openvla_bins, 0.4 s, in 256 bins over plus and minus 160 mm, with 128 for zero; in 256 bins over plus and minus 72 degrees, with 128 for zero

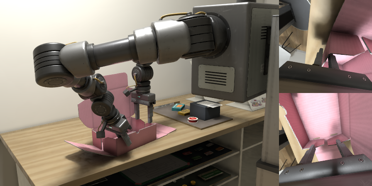R 19 116 1316, 3 97 23, -71 -15 69, 69. L -53 193 1145, 37 76 54, -71 -14 69, 18. Base. Camera 492, -3 -97 -23

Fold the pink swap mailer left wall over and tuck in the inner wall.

128 128 128 128 128 128 163 123 102 117 128 128 128 41 128 128 128
